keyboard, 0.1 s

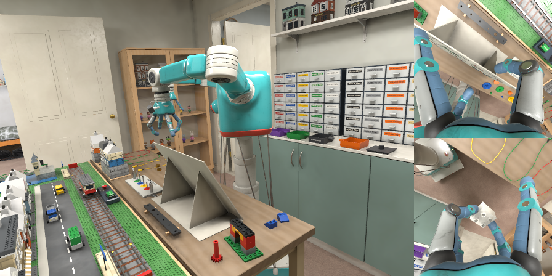R -260 179 1767, -1 100 -1, -31 0 95, 25, tips 0 -20 122, 80 0 120, 0 19 122, -81 0 120. L -174 185 965, -1 100 -1, -91 -1 -42, 54, tips 0 33 114, 96 0 108, 0 -34 114, -96 0 109. Base. Camera 1269, -2 22 98, 100 8 0

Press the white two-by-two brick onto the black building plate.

R> x14 B 0 -1 1.1
